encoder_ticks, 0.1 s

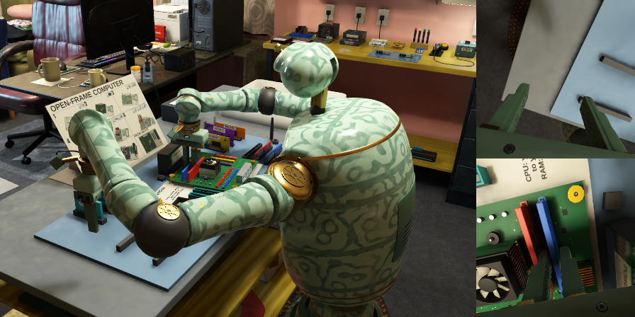R joints 99 22 -79 86 -138 121 102, 553 -91 883, 0 0 -100, 99 17 0, 13. L joints 134 76 -99 106 -128 135 -10, 442 421 1003, 0 0 -100, 17 -99 0, 63. Torso joints 196. Base. Camera -240 1085 1595, 42 -80 -44, -88 -47 2
3174,2300,1144,3030,482,3430,3206,13,3570,2913,917,3252,588,3586,1934,63,196,0,0,2048

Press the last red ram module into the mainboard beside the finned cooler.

3192,2297,1144,3027,490,3444,3200,13,3570,2914,917,3252,588,3586,1934,63,196,0,0,2048
